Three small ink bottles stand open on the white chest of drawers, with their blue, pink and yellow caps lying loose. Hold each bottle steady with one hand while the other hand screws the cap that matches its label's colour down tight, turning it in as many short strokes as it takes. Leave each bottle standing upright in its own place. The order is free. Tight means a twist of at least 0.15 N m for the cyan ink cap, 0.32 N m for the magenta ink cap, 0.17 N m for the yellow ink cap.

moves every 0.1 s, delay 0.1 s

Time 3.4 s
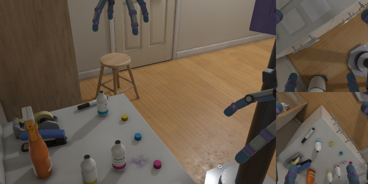C532 R486576496500600500549500413196t500390679i609500679m500609679r391500679 L575604355457590505446470579195t500610679i610500679m500390679r390500679

hold
Ri503500499r497500499
Ri513500494r487500494
Ri523500489r477500489
Ri526500486r474500486
Ri521500486r479500486
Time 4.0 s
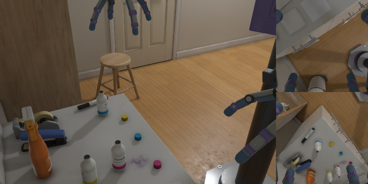C532 R486576496500600500549500413196t500390679i627500671m500609679r373500671 L575604355457590505446470579195t500610679i610500679m500390679r390500679

Ri514500489r486500489
Ri505500495r495500495
Ri508500493r492500493
Ri505500496r495500496
Ri505500496r495500496
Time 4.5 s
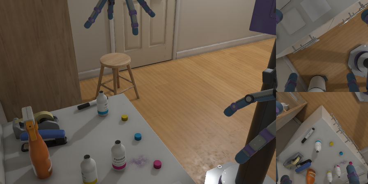C532 R486576496500600500549500413196t500390679i641500662m500609679r359500662 L575604355457590505446470579195t500610679i610500679m500390679r390500679

R501501499i502500498r498500498
R502502497498500499500
R503503495497500498500
R503504493496500498500i503500497r497500497
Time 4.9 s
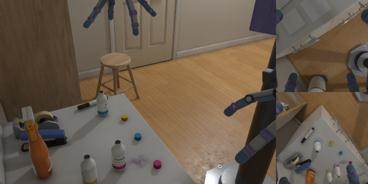C532 R487576496501600499549499413196t500390679i644500659m500609679r356500659 L575604355457590505446470578195t500610679i610500679m500390679r390500679

R504505490495500498500i503500497r497500497
R506506488494500497500
R508507486493500496500
R509507484492501496500
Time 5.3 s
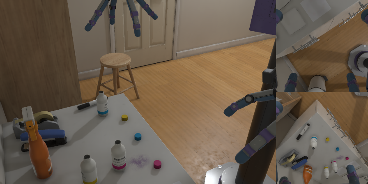C532 R489578491504600492549491413196t500390679i644500660m500609679r356500660 L575604356457590505446470579195t500610679i610500679m500390679r390500679

R509507482490501495500
R510507480489501495500
R511506478488502494500r496500496
R512505476487503493500i504500496
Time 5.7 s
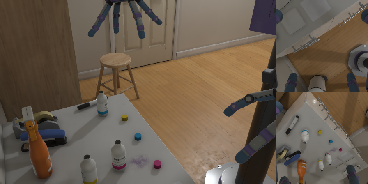C532 R493581483511597479547476415196t500390679i643500660m500609679r357500660 L575604356457590505446470579195t500610679i610500679m500390679r390500679

R513504474486503493500
R514502472485504492500
R514500471485505492500
R512498470484506491500
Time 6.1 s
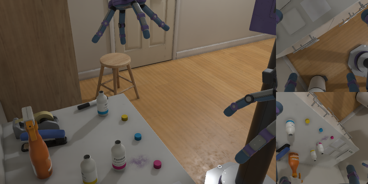C532 R498583473518591463541459419196t500390679i643500660m500609679r357500660 L575604356457590505446470579195t500610679i610500679m500390679r390500679

R511495469483507490500
R511493469482508489500
R510490470482509488500
R507488470482510487500
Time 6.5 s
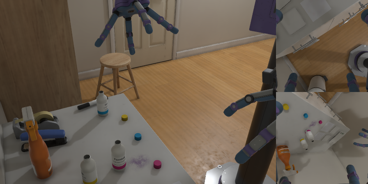C532 R504580458525575439524434429196t500390679i643500660m500609679r357500660 L575604355457590505446470579195t500610679i610500679m500390679r390500679

R503486471482512486500
R501485472482513485500
R498483474482514484500
R494484477483515484500
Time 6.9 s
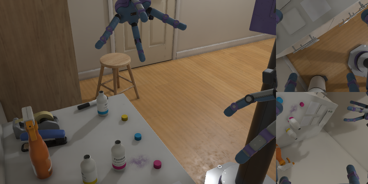C532 R506574445526551418498416446196t500390679i643500660m500609679r357500660 L575604356457590505446470579195t500610679i610500679m500390679r390500679

R491484480483516483500
R488485483484516481500
R486488486486517480500
R483491489487517479500
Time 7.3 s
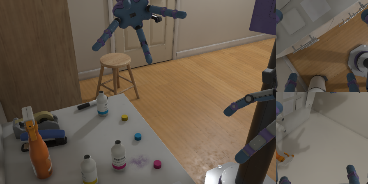C532 R503566436516525404466411471196t500390679i643500660m500609679r357500660 L575604356457590505446470579195t500610679i610500679m500390679r390500679

R480495492488517479500
R478499495490518478500
R478503498491518477500
R478508500493518476500
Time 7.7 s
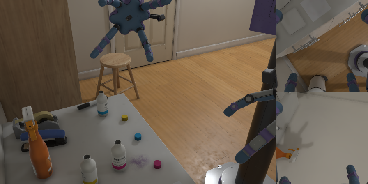C532 R494563433496507400436424497196t500390679i643500660m500609679r357500660 L575604356457590505446470579195t500610679i610500679m500390679r390500679

R478512502494517476500
R479516504496517476500
R481521505497516475500
R484524505498516474500
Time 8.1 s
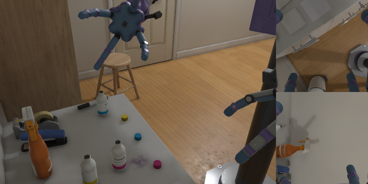C532 R484568434473504404415452522196t500390679i643500660m500609679r357500660 L575604355457590505446470579195t500610679i610500679m500390679r390500679

R485523505500515476500
R487519505501514478500
R487513505501513481500
R486507505501513484500
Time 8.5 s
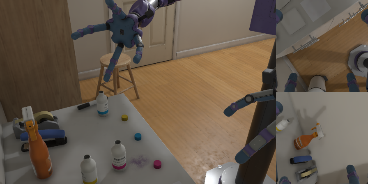C532 R476577436456515411411484542196t500390679i643500660m500609679r357500660 L575604356457590505446470579195t500610679i610500679m500390679r390500679

R486503505501513486500
R487500504501512488500
R489499504501512488500
R492500504501511488500
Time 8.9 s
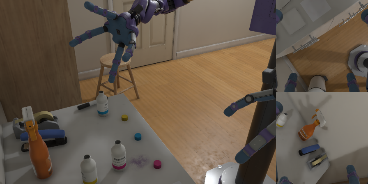C532 R471580438447526420417501556196t500390679i643500660m500609679r357500660 L575604356457590505446470579195t500610679i610500679m500390679r390500679

R495500504501510489500
R497500503501509490500
R499499502502508490500
R501499502502508490500
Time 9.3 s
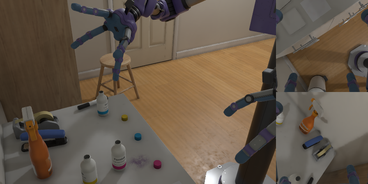C532 R468580440440537428427514567196t500390679i643500660m500609679r357500660 L575604356457590505446470579195t500610679i610500679m500390679r390500679

R503498502502507490500
R505498501502506490500
R506497501502505491500
R506498500502505492500
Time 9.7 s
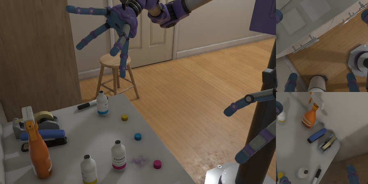C532 R468580442440547436438522575196t500390679i643500660m500609679r357500660 L575604356457590505446470579195t500610679i610500679m500390679r390500679

R506498501503504493500
R507499501503504493500
R507501502504503494500
R506505504506502495500
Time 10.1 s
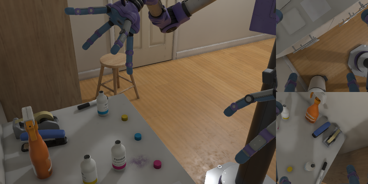C532 R472579442442557442446527580196t500390679i643500660m500609679r357500660 L575604355457590505446470579195t500610679i610500679m500390679r390500679

R504508505507501495500
R503512507508501496500
R503515509509501496500
R502518510510500496500
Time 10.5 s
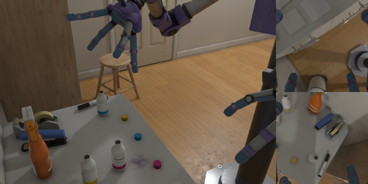C532 R474583445445566449450523583196t500390679i643500660m500609679r357500660 L575604356457590505446470579195t500610679i610500679m500390679r390500679

R501519511510499497500
R501519512510499497500
R501518512509499497500
R501517511509499498500
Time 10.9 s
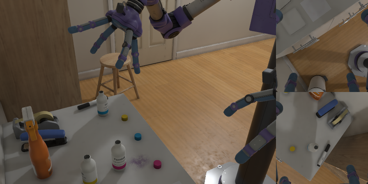C532 R475590449449574457450515585196t500390679i643500660m500609679r357500660 L575604355457590505446470579195t500610679i610500679m500390679r390500679

R501516510508499498500
R501514509507499498500
R500512508506499498500
R501510507505499499500
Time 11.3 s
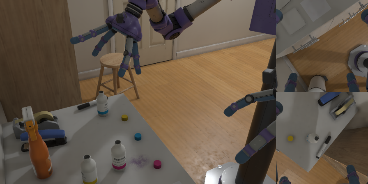C532 R475598454452581466448505586196t500390679i643500660m500609679r357500660 L575604355457590505446470579195t500610679i610500679m500390679r390500679

R501508506504499499500
R500505504503499499500
R500503502502500499500
hold
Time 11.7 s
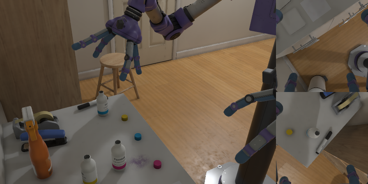C532 R476602457454584471447501585196t500390679i643500660m500609679r357500660 L575604356457590505446470579195t500610679i610500679m500390679r390500679

hold
Rt500501500i503500498m500499500r497500498 Lt500499500i499500500m500501500r501500500
R499501500t500512500m500488500 L497502501499503502500t500488500i488500500m500512500r512500500
R499502500t500512500 L493504503497507505500i488500500m500512500r512500500
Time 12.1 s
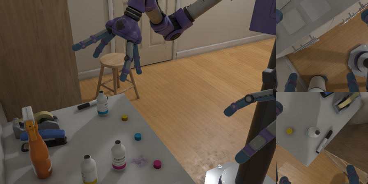C532 R476602457454584471447500585196t500391679i644500659m500609679r356500659 L575604355457590505446470579195t500610679i610500679m500390679r390500679

R499504500t500510500m500489500 L489507505495511509500t500490500i489500500m500511500r511500500
R499505500t500506500m500490500 L487509507494515512500t500494500i489500500m500511500r511500500
R498506499t500505500m500489500 L485511508492517514500t500495500i489500500m500511500r511500500
R498506499t500505500m500489500 L483511508491517515500t500495500i489500500m500511500r511500500
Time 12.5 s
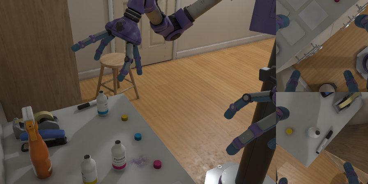C532 R475603457454584471447500585170t500405679i646500658m500594679r354500658 L571606358448585507463470588170t500596679i594500679m500406679r406500679

R499506499t500507500m500489500 L482512508490517515500t500493500i489500500m500511500r511500500
R499506500t500508500m500489500 L482512508490517516500t500492500i489500500m500511500r511500500
R498507500t500508500m500489500 L482512509489516517500t500492500i489500500m500511500r511500500
R498507499t500508500m500489500 L482512509488515517500t500491500i489500500m500511500r511500500
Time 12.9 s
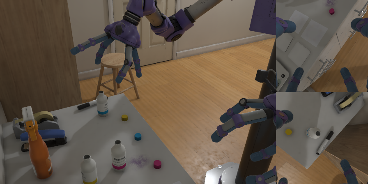C532 R475606457454584471447500585148t500413679i646500657m500580679r354500657 L563611361433573511493478597147t500587679i580500679m500420679r420500679

R499506499t500508500m500489500 L482512508487514517500t500491500i488500500m500512500r512500500
R499506499t500508500m500488500 L482513508487514517500t500491500i488500500m500512500r512500500
R498506499t500508500m500488500 L482513509487513517500t500491500i488500500m500512500r512500500
R498506499t500508500m500488500 L481513509486513518500t500491500i490500500m500510500r510500500
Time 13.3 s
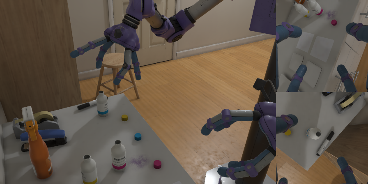C532 R474609457454584471447500585124t500423679i646500657m500567679r354500657 L554616365420557516518498598122t500576679i566500679m500434679r434500679

R498506499t500510500m500487500 L481513509486512518500t500489500i495500500m500505500r505500500
R499507499t500511500m500487500 L481513508486510518500t500488500i496500500m500504500r504500500
R499507499t500512500m500487500 L481513509485509518500t500497500
R498506500t500512500m500487500 L481513509485509519500t500495499i489500498m500511498r511500498
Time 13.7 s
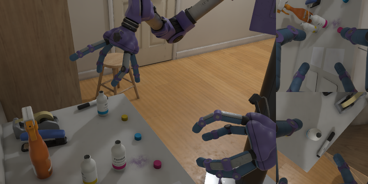C532 R473612456454584471447500585097t500435679i646500657m500551679r354500657 L546620369410539521532524592100t500562679i557500679m500443679r443500679

R498506500t500513499m500487499 L481513509485508519500t500495500i499500500m500501500r501500500
R498506499t500513499m500487499 L481513509485506519500t500493499i494500499m500506499r506500499
R498506499t500513500m500494500 L482512509486505518500t500497500i504500501m500495501r495500501
R498506499t500512500m500495500 L484510508487504516500i504500500m500496500
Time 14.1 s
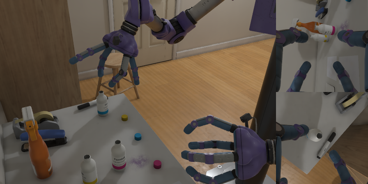C532 R472614456454584471447500585065t500452679i646500657m500536679r354500657 L537625373405519526532553579088t500556679i552500679m500448679r448500679

R499506500t500512500 L487508506490503513500
R499505500t500502499m500495498 L491506504493501509500
R499504499t500507496i496500504m500486494r504500504 L495503502496500505500
R499503499t500502499i500500501m500498499r500500501
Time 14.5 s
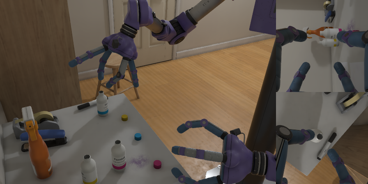C532 R472617456454584472447500585046t500465679i646500657m500531679r354500657 L532628376404504528523569568091t500555679i556500679m500444679r444500679

Rt500508498i496500503m500492497r504500503
R500500500501500500500t500512496i495500504m500487493r505500504
Rt500513495i492500506m500483491r508500506
Rt500494503i507500494m500508504r493500494
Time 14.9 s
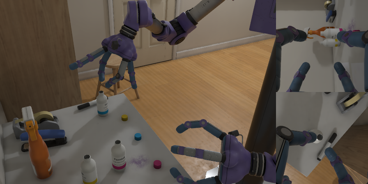C532 R471617456454584472447500585032t500471676i641500662m500523675r359500662 L531628376404503528522571567091t500555679i556500679m500444679r444500679

R500501500t500491506i507500494m500518509r493500494
R498506499i508500493r492500493
R497512498i505500496r495500496
R495517497499500501500i507500494r493500494
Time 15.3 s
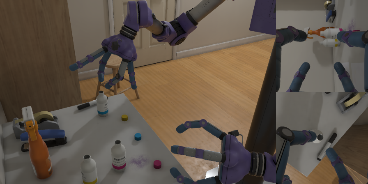C532 R471618455454585472447500585039t500470679i639500663m500528678r361500663 L531628376404503528522571567091t500555679i556500679m500444679r444500679

R495519496
R495518496
R495515497
R497511498
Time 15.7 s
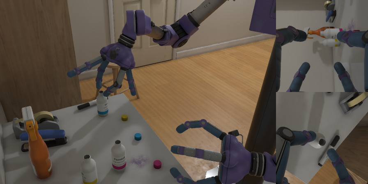C532 R469626454454584472447500585042t500469679i646500658m500531679r354500658 L531628376404503528522571567091t500555679i556500679m500444679r444500679

R498507499
R499503499
hold
hold
